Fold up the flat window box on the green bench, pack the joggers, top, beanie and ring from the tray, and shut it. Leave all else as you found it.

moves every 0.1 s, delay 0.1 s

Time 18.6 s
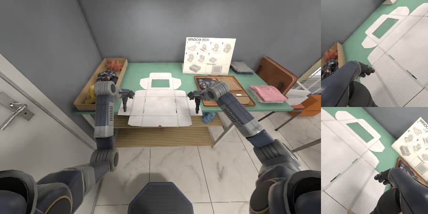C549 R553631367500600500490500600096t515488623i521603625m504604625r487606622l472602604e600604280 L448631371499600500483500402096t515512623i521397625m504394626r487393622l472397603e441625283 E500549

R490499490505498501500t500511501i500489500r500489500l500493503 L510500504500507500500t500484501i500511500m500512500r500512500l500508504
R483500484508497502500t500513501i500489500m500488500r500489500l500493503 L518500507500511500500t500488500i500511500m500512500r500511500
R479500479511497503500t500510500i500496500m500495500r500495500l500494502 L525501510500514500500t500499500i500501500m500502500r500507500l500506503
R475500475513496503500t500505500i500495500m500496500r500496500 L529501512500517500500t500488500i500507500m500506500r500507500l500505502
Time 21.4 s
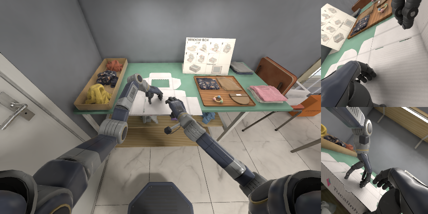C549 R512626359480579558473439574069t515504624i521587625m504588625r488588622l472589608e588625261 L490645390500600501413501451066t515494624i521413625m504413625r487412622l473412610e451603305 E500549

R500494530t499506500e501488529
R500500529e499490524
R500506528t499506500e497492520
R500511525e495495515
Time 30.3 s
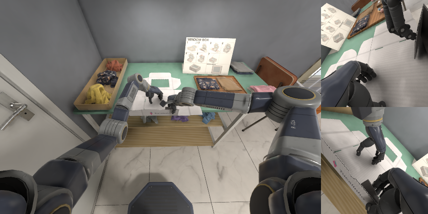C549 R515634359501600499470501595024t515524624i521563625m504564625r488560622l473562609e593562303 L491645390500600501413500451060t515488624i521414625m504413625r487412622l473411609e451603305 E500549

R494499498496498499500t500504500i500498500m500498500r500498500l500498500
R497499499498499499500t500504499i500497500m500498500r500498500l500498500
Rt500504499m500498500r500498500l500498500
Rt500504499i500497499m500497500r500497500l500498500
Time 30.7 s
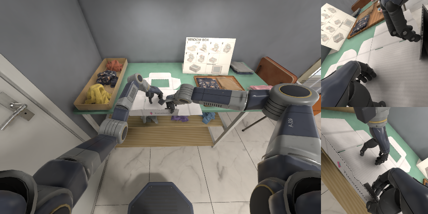C549 R514633359502600495469505595018t515528624i521560625m504561625r488557622l472559609e591562304 L491645390500600501413500451060t515488624i521414625m504413625r487412622l473411609e451603305 E500549

R499500499t500504500
Ri500497500l500499500
Rt501504500m500499500r500499500l500498500
Rt501504499i500497500m500498500r500498500l500498500
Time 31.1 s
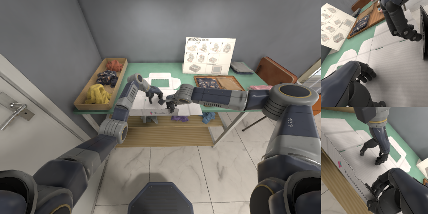C549 R514633359502600495469505595013t515530624i521558625m504559625r488555622l472557609e591562304 L491645390500600501413500451060t515488624i521414625m504413625r487412622l473411609e451603305 E500549

Rt501504499i500497499m500497500l500497500
Rt500505499i500496499r500498500
hold
Rt500505499m500499500r500498500l500499500
Rt500506499i500495499m500498500l500499500
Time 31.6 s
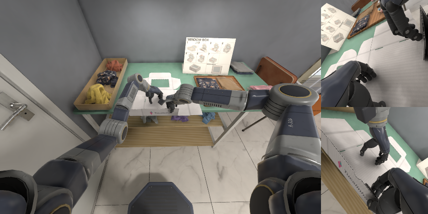C549 R514633359502600495469505595010t515532624i521557625m504555625r488551622l472554609e591562304 L491645390500600501413500451060t515488624i521414625m504413625r487412622l473411609e451603305 E500549

Rt500504499i500496499m500499500
Rt500501500i500499500r500501500
Rt500499500i500501500m500502500r500502500l500502500
Rt500498500i500503500m500504500r500503500l500503500
Rt500497500i500504500m500505500r500504500l500505500
Rt500496500i500505500m500505500r500505500l500505500
Rt500488500i500513500m500514500r500517500l500516500
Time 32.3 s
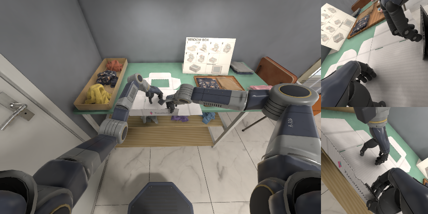C549 R514633359502600495469505595017t515528624i521561625m504559625r488555622l472558609e591562304 L491645390500600501413500451060t515488624i521414625m504413625r487412622l473411609e451603305 E500549

Rt500481500i500520500m500520501r500527500l500522501
Rt500479500i500522500m500523501r500523500l500526500
Rt500488500l501515499
Rt500496500r500508499l501506499
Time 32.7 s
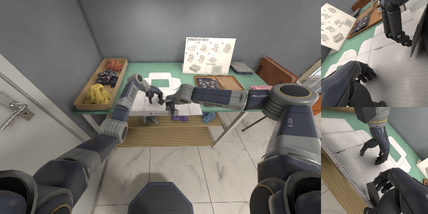C549 R514633359502600495469505595061t515507624i521584626m504583626r487582622l472586610e591562304 L491645390500600501413500451060t515488624i521414625m504413625r487412622l473411609e451603305 E500549

Rl501503499
hold
Rm500501500
R499499499
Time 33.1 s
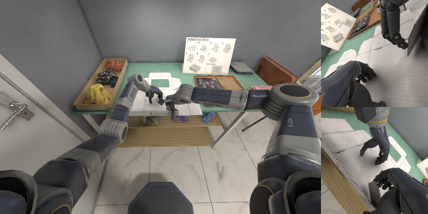C549 R514633359502600495469505595066t515506624i521587625m504587626r487588621l473590609e591562304 L491645390500600501413500451060t515488624i521414625m504413625r487412622l473411609e451603305 E500549

R499494496504500501500
R499488493507500503500
R500485491510500503500
R500483491510499503500e512498491
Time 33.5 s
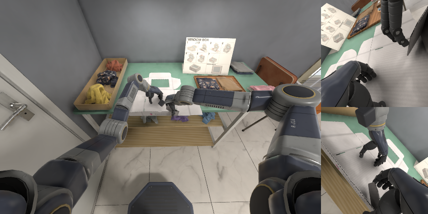C549 R514630357499600502469498595066t515506624i521587625m504587626r487588621l473590609e595561302 L491645390500600501413500451060t515488624i521414625m504413625r487412622l473411609e451603305 E500549

R499476495507497503500e510489492
R497470503503495501500e506481495 L497505497
R496477514499490499500e498481500 L497495497
R494488522497485498500e493488504 L496483496
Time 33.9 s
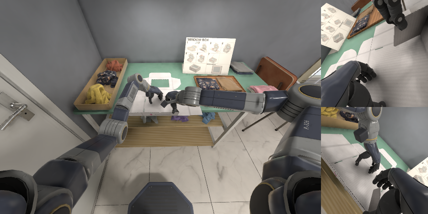C549 R513620358496599511463488592066t515506624i521587625m504587626r487588621l473590609e597555300 L490645390499600500413500451061t515490625i521413625m504413625r487412622l473411609e451604305 E500549

R493498527497483498500e489497508 L491467495501496498500t500503500m500499500
R494506527498482498500 L485458490502492497500
R494510527498481498500 L479458484503489495500t500501500
R494511527498481498500 L477461479504487494500
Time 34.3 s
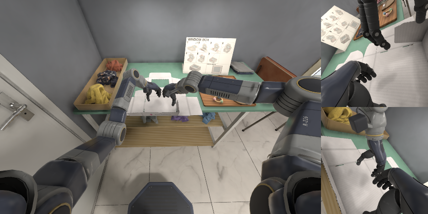C549 R511620369497600505441494580066t515506624i521587625m504587626r487588621l473590609e592558303 L486631387503600503417504444066t515494625i521413625m504412625r487412622l473411609e447608301 E500549

R494511528499481498500 L478473473506486494500
R494512527499482498500 L482486468508486494500
R494516525499482498500 L484493464509486493500
R495521523499484499500 L484494463509486493500
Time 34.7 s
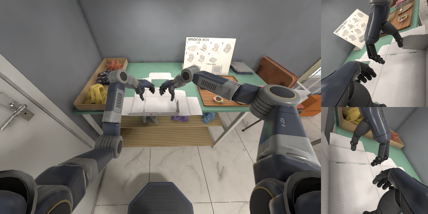C549 R509625381499600501421499561066t515506624i521587625m504587626r487588621l473590609e581570309 L478621375510598515431518430066t515494625i521413625m504412625r487412622l473411609e445622287 E500549

R497528514499489499500 L485495463509486493500
R499532506500495499500e481517503 L486496464509486493500
R500531501e489516500 L486496464509486493500
R501528500e492515499 L486496463509486493500
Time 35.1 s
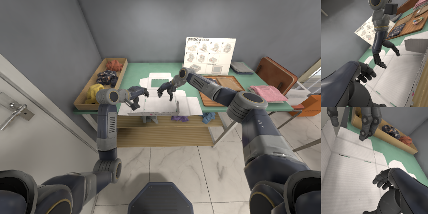C549 R508638387500600499413500550066t515506624i521587625m504587626r487588621l473590609e572578311 L471619361516593532450536421066t515494625i521413625m504412625r487412622l473411609e445633266 E500549

R501522499e493512499 L485501463509486494500
R501515499e495508499 L483508463509486494500
R500508499 L481520465509488495500
L479532467509490497500
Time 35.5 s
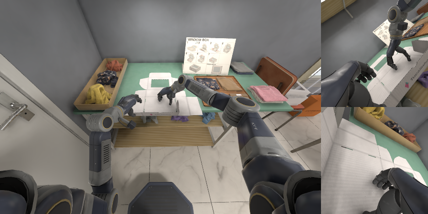C549 R507645388500600500413499550066t515506624i521587625m504586625r487588621l473590609e570581312 L464620346517586548472551419066t515494625i521413625m504412625r487412622l473411609e446637236 E500549

L479538470508491498500
L481539474506491498500
Rt500501500m500502500 L484535487500493500500
Ri499501500 L490529501494495501500
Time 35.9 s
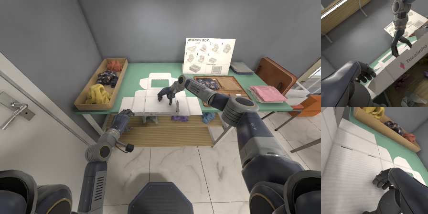C549 R507645388500600500413499550066t515506624i521587625m504586625r487588621l473590609e570581312 L455636335512580558484560421066t515494625i521413625m504412625r487412622l473411609e447630210 E500549

Rm499503501 L496519510492498501500
L499511511492499501500
L500504507495500501500
L500501502498500501500
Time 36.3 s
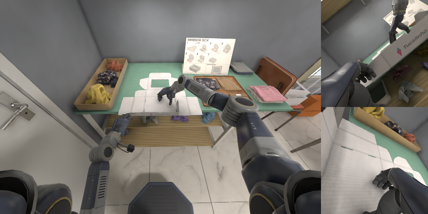C549 R507645388499600500413499550066t515505624i521587625m504586625r487588621l473590609e570581312 L453643338509586550486551415066t515494625i521413625m504412625r487412622l473411609e448633217 E500549

Rt500502501m500504501
Ri500502500
hold
hold
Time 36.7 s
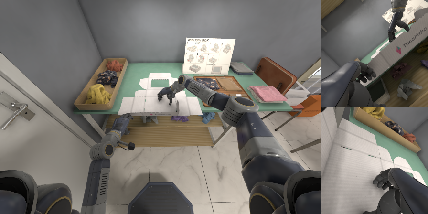C549 R507645388500600500413500550066t515506625i521588625m504586625r487588621l473590609e570581312 L453643338508587549485550415066t515494625i521413625m504412625r487412622l473411609e448633217 E500549

Rt500501500m500503501
Rt500504500i500497500m500500501 L500500501
Rt500509500i500495500m500498500
Rt500511500i500494500
Rt500510500
Rt500508500i500497500m500499500
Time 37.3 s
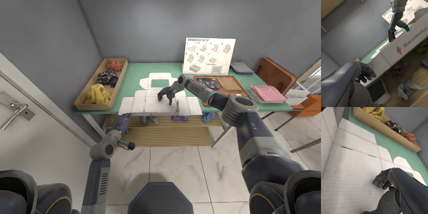C549 R507645388500600500413500550065t515506625i521586625m504586625r487588621l473590609e570581312 L453643338508587549485550415066t515494625i521413625m504412625r487412622l473411609e448633217 E500549

Rt500505500i500498500 L497499505
Rt500504500i500499500m500500501 L492497515500501500500
Rt500503500 L491494525499501500500
Rt500502500i500500501 L495491531497500500500
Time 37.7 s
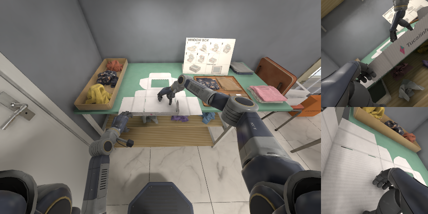C549 R507645388500600500413500550064t515506625i521585625m504586625r487588621l473590609e570581312 L451642344509587549485549414066t515494625i521413625m504412625r487412622l473411609e448635225 E500549

Rt500502500i500501500m500501500 L502489534495500501500
L510488534494500501500
Rt500501500 L519488530494500501500
L525489525493500502500
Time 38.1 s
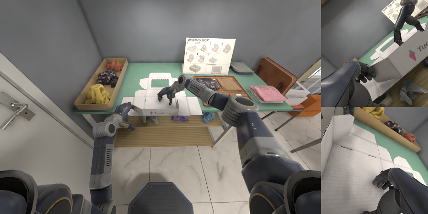C549 R507645388500600500413500550065t515506624i521585625m505586625r487588621l473590609e570581312 L455638358508591541484542411066t515494625i521414625m504412625r487412622l473411609e446638245 E500549

L531490518493500502500i500499500
L535492511494500501500
L534495503494500501500i501498500
L528496498495500501500
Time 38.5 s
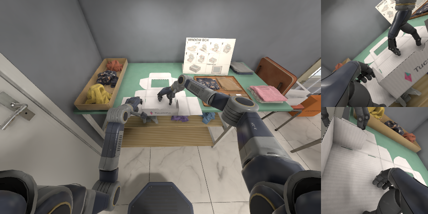C549 R507645388500600500413500550065t515506624i521586625m505586625r487588621l473590609e570581312 L469635363506595531483532407066t515494625i521413625m504412625r487412622l473411609e447636259 E500549

L519497497
L509499498499500500500
hold
hold
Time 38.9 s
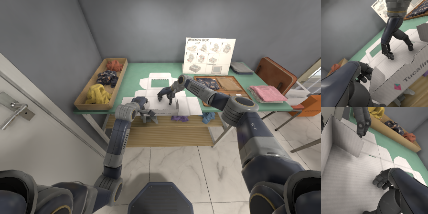C549 R507645388500600500413500550065t515506624i521586625m505586625r487588621l473590609e570581312 L474634362505596529484529406067t515494625i521412625m504412625r487412622l473411609e447635261 E500549

L502500500498501500500t500497500i500504500m500504500r500504500l500502500
L504500499496502501500t500489500i500512500m500512500r500512500l500510500
L506499498495503501500i500512500m500512500r500512500
L506499499495503501500t500490500i500512500m500512500r500512500l500506498
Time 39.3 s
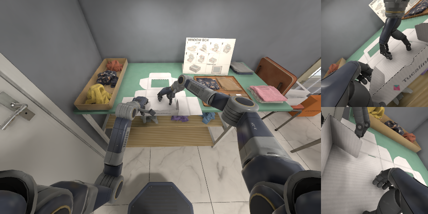C549 R507645388500600500413500550065t515506624i521586625m504586625r487588621l473590609e570581312 L475634361505597524481525405048t515486625i521422625m504423625r487422622l473421610e448635263 E500549

L506500499495502501500t500499500i500512500m500512500r500512500l500507499
L506500499495502501500t500503499i500512500m500512500r500513500l500511500
L506499499495503502500i500498500m500512500r500512500l500512500
L506499498495503502500t500495500i500500499m500498500r500502500l500506500
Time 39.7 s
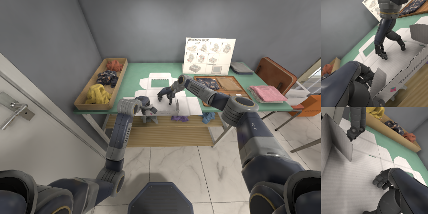C549 R507645388500600500413500550065t515506624i521586625m504586625r487588621l473590609e570581312 L478634361503599517477517404036t515486624i521433626m504438625r487438622l473433609e449633268 E500549

L506500498495502501500t501489499i500502499m500495499
L506499499495502501500t501488499i500506499m500495499
L506499499495502501500t500495500i500503500m500498500
L506499499495503501500t500498500i500503500m500502501r500503500l500502500
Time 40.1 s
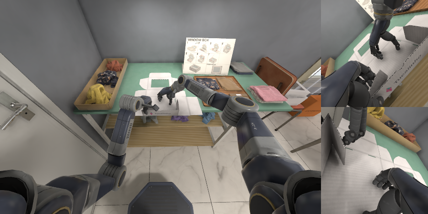C549 R507645388500600500413500550065t515506624i521586625m505586625r487588621l473590609e570581312 L480634360502600509474509404028t515477624i521435625m504433624r487436622l473434609e450631272 E500549

L506500499495503501500t500499500i500503500m500503500l500503500
L505500499496502501500t500497500m500504500r500504499l500504500
L505500498496502501500t500496500i500502500
L505499499496502501500i500502500m500502500r500502500l500502500
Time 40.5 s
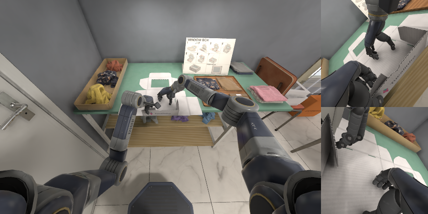C549 R507645388500600500413500550065t515506624i521586625m504586625r487588621l473590609e570581312 L482634359501600502470502405023t515475624i521437625m504437625r487440621l473438609e451630276 E500549

Lt500496500i500503500m500502500r500502500l500502500
L501500500i500503500m500503500r500503500l500503500
Lt500496499i500503500m500503500r500503500l500503500
Lt500495499i500504500m500503500r500503500l500503500
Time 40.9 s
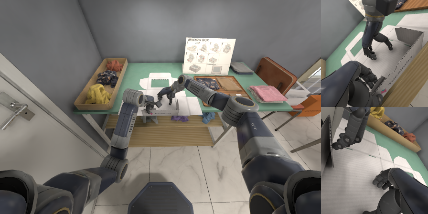C549 R507645388500600500413500550065t515506624i521586625m505586625r487588621l473590609e570581312 L483634359500600500469500405017t515472624i521440625m504440625r487444621l472442609e451629277 E500549

Lt500495499i500504499m500503500r500503500
Lt500495499l500502500
Li500503499m500502499r500502500l500502500
Lt501496499l500502500
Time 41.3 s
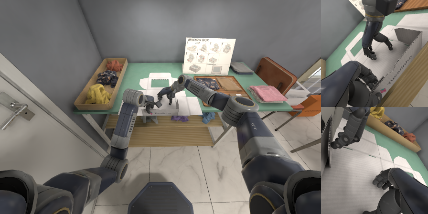C549 R507645388500600500413500550065t515506624i521586625m505586625r487588621l473590609e570581312 L483634359500600500469500405011t515469623i521443625m504443624r487447622l472445609e451629277 E500549

Lm500502500
Lt500496499i500503499
Li499504499r500501500
Lt500495499l500501500
Lt500496500
Lt500499500i501501500l501500500
Lt500501500i501499500m500499500r500498500l500498500
Lt500502500i501497500m500497500r500497500l500497500
Lt500503500i500496500m500496500r500495500l500496500
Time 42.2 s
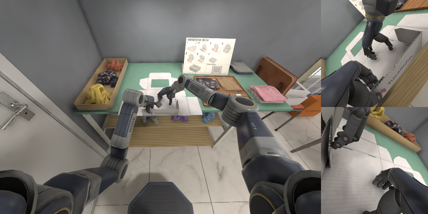C549 R507645388500600500413500550065t515506624i521586625m505586625r487588621l473590609e570581312 L483633359500600501469501405012t515470624i521442625m504444625r487447621l472445609e451629277 E500549

Lt500504500i500495500m500495500r500495500l500495500
Lt500512500i500487500m500486500r500481500l500486500
Lt500519500i500479500m500481500r500475500l499477501
Lt500520500i500478500m500478501r501479501l499477501
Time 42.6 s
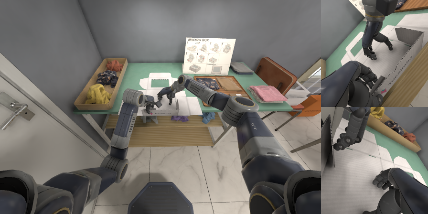C549 R507645388500600500413500550065t515506624i521586625m505586625r487588621l473590609e570581312 L483634359500600501469501405032t515479624i522431625m504433625r487433622l472433610e451629277 E500549

Lt500512500m500484500r500486500l500482499
Lt500504500m500491500r500492500l501491498
hold
hold
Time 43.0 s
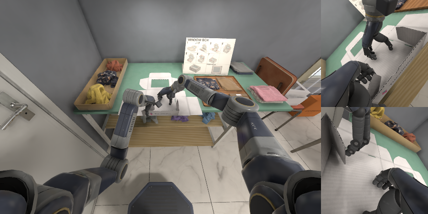C549 R507645388500600500413500550065t515506624i521586625m505586625r487588621l473590609e570581312 L483634359500600501469501405066t515494624i521413625m504413625r487413622l472411609e451629277 E500549

hold
L500499499
L500493496503500499500
L500485493507500498500
